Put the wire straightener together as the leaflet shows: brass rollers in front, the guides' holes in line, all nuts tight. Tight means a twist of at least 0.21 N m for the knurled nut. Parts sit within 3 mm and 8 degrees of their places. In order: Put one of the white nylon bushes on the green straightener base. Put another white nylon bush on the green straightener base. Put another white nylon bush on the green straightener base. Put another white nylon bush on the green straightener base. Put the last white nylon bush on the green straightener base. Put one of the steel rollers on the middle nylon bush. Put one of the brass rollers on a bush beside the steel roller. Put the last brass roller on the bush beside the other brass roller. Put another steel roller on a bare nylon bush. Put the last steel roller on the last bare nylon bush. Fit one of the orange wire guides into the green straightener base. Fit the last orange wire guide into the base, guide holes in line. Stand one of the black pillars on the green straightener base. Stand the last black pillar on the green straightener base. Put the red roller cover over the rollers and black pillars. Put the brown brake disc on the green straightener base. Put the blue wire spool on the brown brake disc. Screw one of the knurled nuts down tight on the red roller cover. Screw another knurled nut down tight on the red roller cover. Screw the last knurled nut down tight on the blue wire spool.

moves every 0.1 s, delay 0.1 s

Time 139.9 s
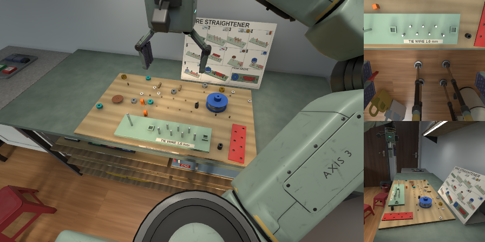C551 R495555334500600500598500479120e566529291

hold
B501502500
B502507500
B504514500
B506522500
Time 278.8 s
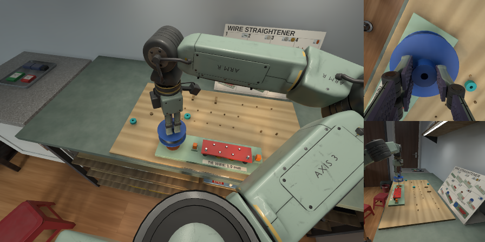C551 R491601328500600500470500595029e574545293

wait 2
R500501499500495500500
R500500498500490500500
R501500499500488500500
R502500501499490500500
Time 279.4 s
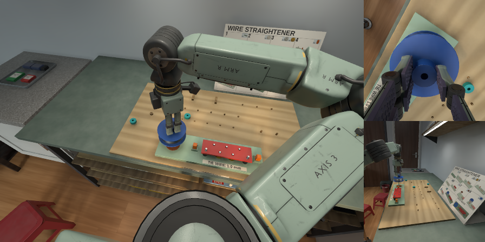C551 R491601328500600501465500594029e574546293

R500498502500498500500
R498498501500507500500
R498498500501511500500
R500499499501511500500
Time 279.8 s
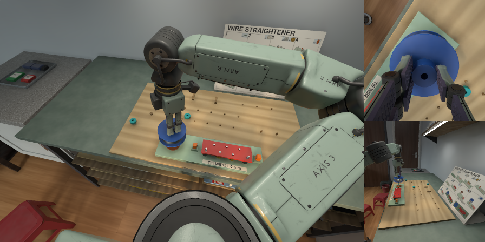C551 R491602328500600500460500592029e574547293

R501499499500507500500
hold
hold
hold
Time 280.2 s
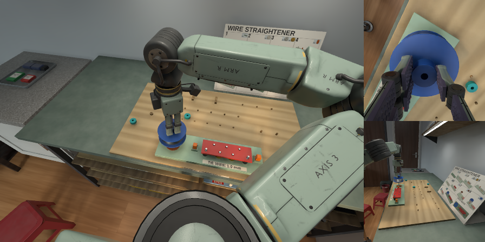C551 R491602328500600500470500595029e574545292

R500503500
R500509500
R500517500e502510504
R500521500
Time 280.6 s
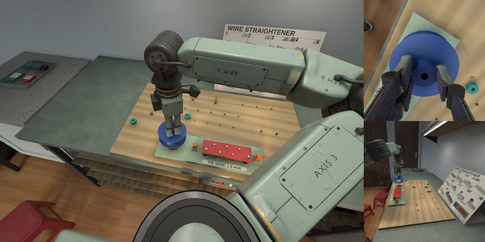C551 R491604328500600500470500595029e574546293

R500522500
R500518500
R500511500
R500505500
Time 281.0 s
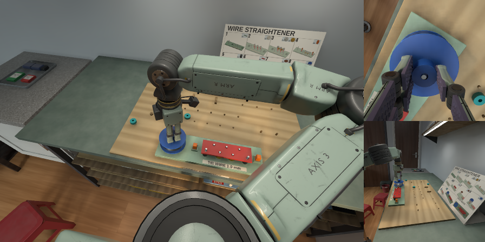C551 R491614328500600500470500595029e575551295

hold
hold
R500501500500500500510
R500501500500500500507
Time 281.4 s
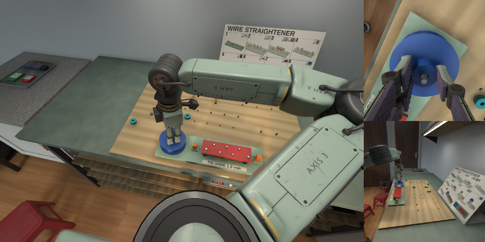C551 R491616328500600500470500595029e575551295

hold
hold
hold
hold
R500491500
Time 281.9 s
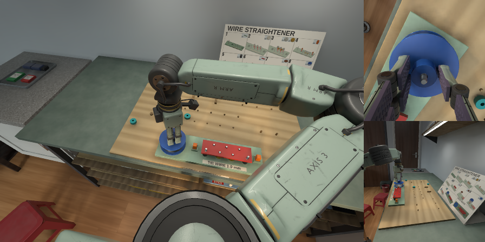C551 R491616328500600500470500595037e575551295

R501480501500499500500
R501472509500492500500
R501469521500484500500
R502474535500478500500e492504514
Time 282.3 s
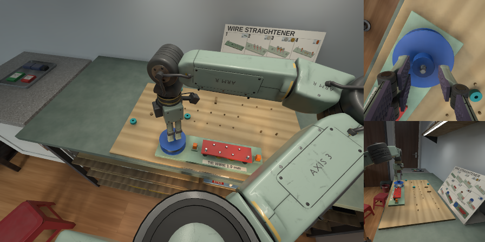C551 R491609329500600500466500594037e574549294

R503481545500474500500e489510520
R504489550500470500500
R504493552500467500503
R504497553501465500500
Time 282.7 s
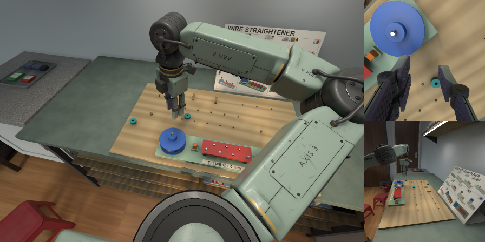C551 R492600346500600500434500575037e570551301

R503500552501464500500
R504504552501463499500e479498520
R504506553501461499500e477497520
R504508553501461500500
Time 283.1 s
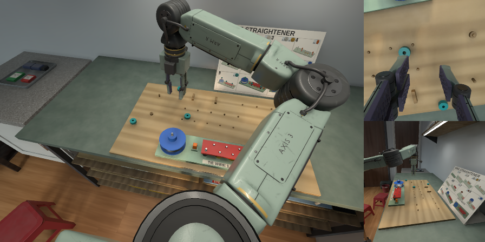C551 R494599368500600499405500532040e562554311

R504512551501462500500
R504516551502461500500
R503520549502463500500
R503526546502465500500
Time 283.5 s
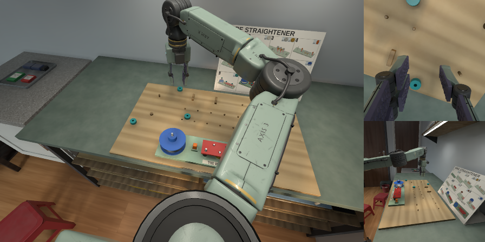C551 R496604390500600499403499475040e551558321

R503531541501467500500
R502534531501468499500
R501533521502471499500
R501526511502475500500
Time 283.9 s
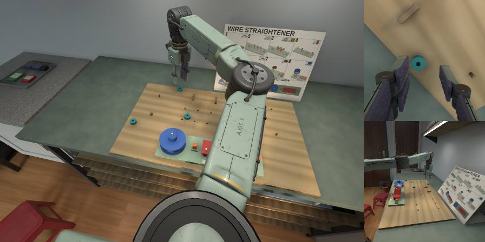C551 R497616407500600498426499433040e539565328

R501518505501479500500
R500510501501488500500
hold
hold
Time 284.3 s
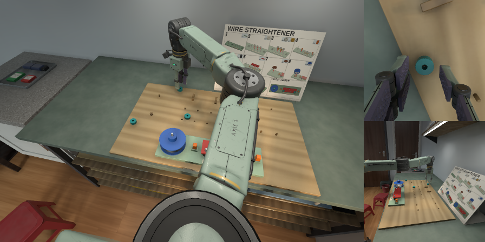C551 R497624410500600499449499414040e538569329

hold
R500503501
R500506501
R500511500
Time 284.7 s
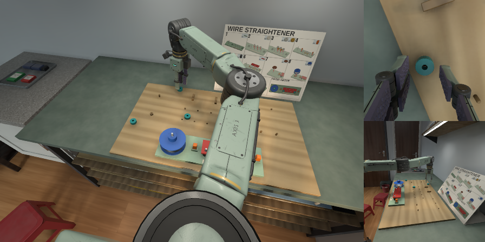C551 R497624410500600500449500414040e538570329

R499513499
R500511500
R500507500500500500484
R500504500
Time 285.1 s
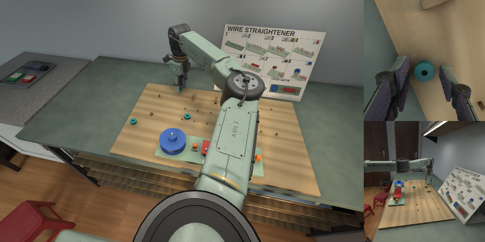C551 R497629410500600500449500414040e538572329

hold
hold
hold
hold
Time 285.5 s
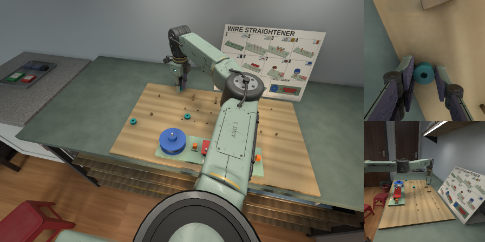C551 R497630410500600500449500414026e538572329

R500490499
R500480496500498500500
R503473486500490500500
R507473473500480500500
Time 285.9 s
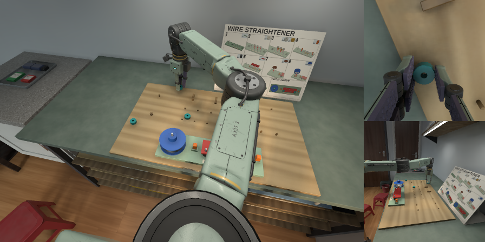C551 R497626409500600500450500413026e539570329

R511476462500472500500
R512481454499467500500
R513485450499462500500
R513488449499459500500
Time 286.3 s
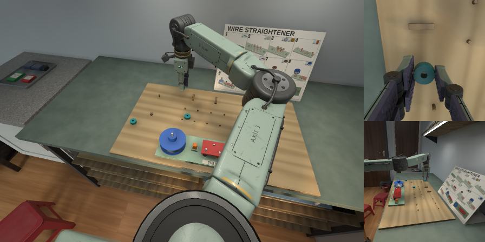C551 R501616395500600501485501401026e553565321

R513491448499456500500e535505471
R514493448499455500500e532505470
R513495449499454500500e529492467
R513495448498452499500e528490465
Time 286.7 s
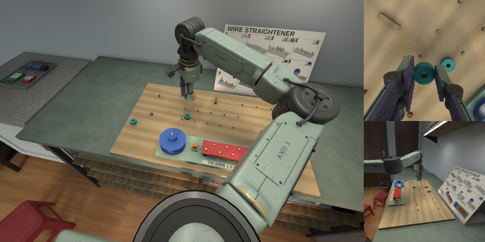C551 R506612373500600502545502411026e568566308

R513496447498451499500e526497465
R513498448498451500500e524494462
R513500449498452500500e523494460
R514500448499453500500
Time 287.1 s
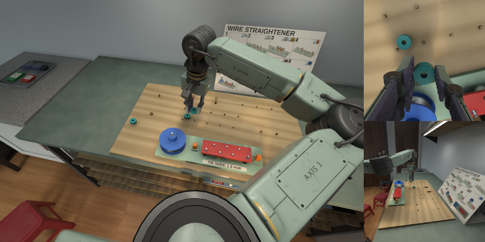C551 R512610351500600501592500461026e579562292

R513502448499456500500e520502457
R513504450498458500500e517499456
R511505454498460500500e514507461
R509507463499465500500
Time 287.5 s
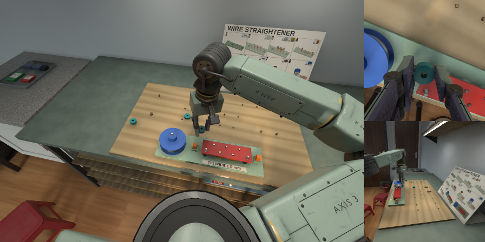C551 R517611329500600501597499526026e588562274

R506509476499470500500
R504509486499474500500
R502506494499484500500
hold
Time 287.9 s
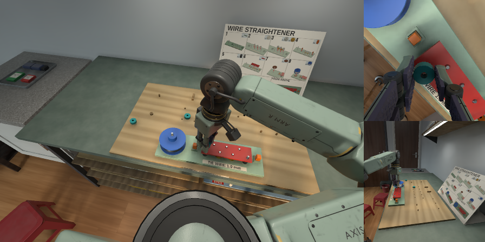C551 R520614318500600501575499566026e591569264

hold
hold
R499502500
R499503500
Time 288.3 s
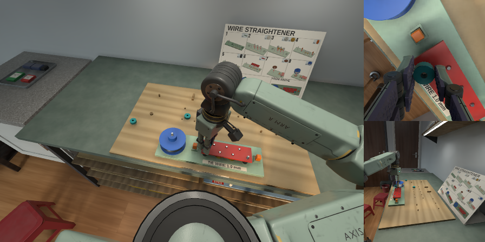C551 R520614318500600500572500569026e591570264

R500505500
R500506500
R500506499
R500506500
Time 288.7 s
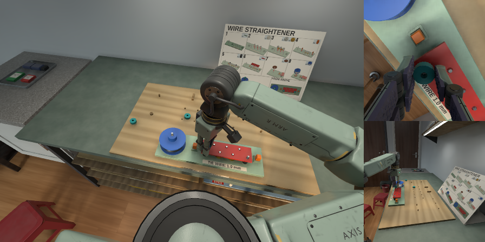C551 R520617317500600500572500569026e591571264

R500504500
hold
hold
R500501500500523500500
R500501500500546500500
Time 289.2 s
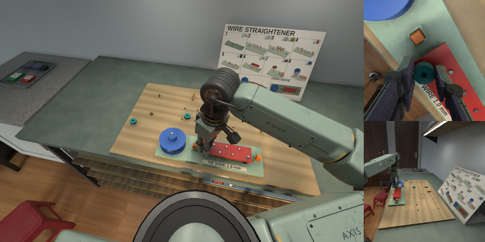C551 R520618317500600500572500569026e591572264

R500501500500557500500
R500501500500558500500
R500501500500559500500
R500501500500559500500
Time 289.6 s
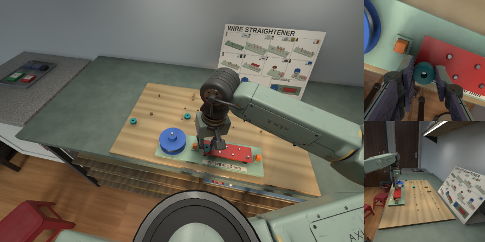C551 R520618317500600500600500503026e591566262

R500501500500557500500
R500501500500557500500
R500501500500557500500
R500501500500558500500
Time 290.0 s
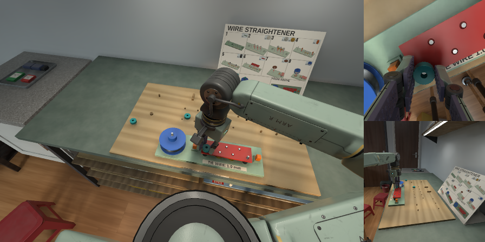C551 R520618317500600500569500427026e590557260

R500501500501557500500
R500501500501557500500e493474493
R500501500500558500500e496487498
R500501500500558500500e499496499
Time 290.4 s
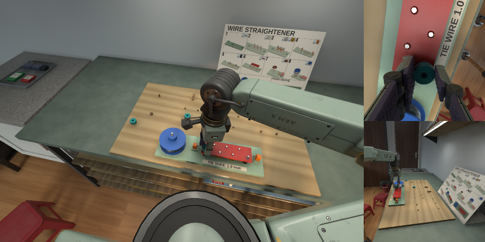C551 R520618317500600500492500400026e588548258

R500501500500556500500e499500501
R500501500500558500500e499500501
R500501500500557500500e498496500
R500501500500557500500e500502501
